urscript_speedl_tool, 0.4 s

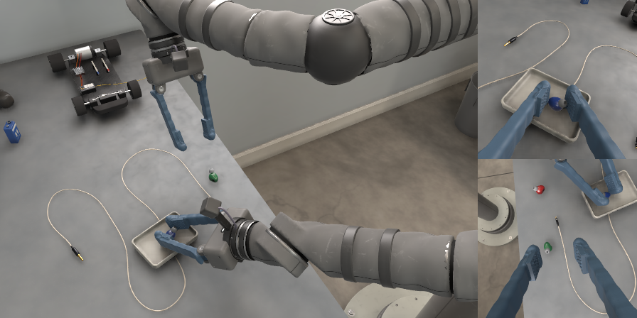R -73 595 599, 25 87 -43, -86 0 -50, 45. L -112 686 445, -81 46 38, 43 0 90, 20. Camera 711, 2 74 67, 100 -2 0

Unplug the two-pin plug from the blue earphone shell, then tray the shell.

speedl(in_tool([0.000, 0.000, 0.000, 0.00, 0.00, 0.00]), a=5) # right
rq_move(163) # right
speedl(in_tool([0.000, 0.000, 0.000, 0.00, 0.00, 0.00]), a=5) # left
rq_move(182) # left
